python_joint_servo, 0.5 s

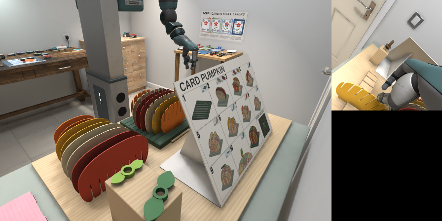R joints 93 58 118 -38 0, 47 -495 1021, 0 -7 -100, -6 -100 7, 3, tips 15 34 124, 16 59 126, 6 44 74. Torso joints 941. Base. Camera -648 -985 1246, 65 59 -47, 68 -73 1
arm.servo_j([1.629, 1.013, 2.067, -0.657, 0.003])
arm.gripper.move(0.003)
arm.move_thumb(0.015, 0.034, 0.124)
arm.move_index(0.016, 0.059, 0.126)
arm.move_middle(0.006, 0.044, 0.074)
torso.move(0.941)
base.move(0.000, 0.000, 0.000)

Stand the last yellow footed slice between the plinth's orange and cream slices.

arm.servo_j([1.626, 1.112, 2.000, -0.689, 0.005])
arm.move_index(0.015, 0.059, 0.125)
arm.move_middle(0.006, 0.044, 0.073)
